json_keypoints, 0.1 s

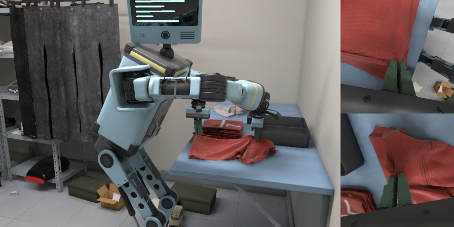R 542 4 902, 1 36 -93, 2 -93 -36, 5. L 263 15 894, 0 -4 -100, -100 0 0, 4. Base. Camera 567 -1427 1361, -29 93 -25, 96 29 0
{"right": {"points": [541.5, -38.6, 1013.9, 542.0, 15.5, 906.2, 542.4, -7.4, 897.4]}, "left": {"points": [263.1, 19.3, 1013.9, 251.3, 14.9, 893.9, 275.5, 15.0, 894.0]}, "base": [0.0, 0.0, 0.000]}

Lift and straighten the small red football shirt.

{"right": {"points": [541.5, -19.8, 1021.7, 542.4, 26.3, 910.5, 542.8, 7.2, 904.4]}, "left": {"points": [261.8, 30.5, 1017.2, 249.9, 23.2, 897.4, 274.0, 23.3, 897.4]}, "base": [-0.1, 0.0, 0.000]}
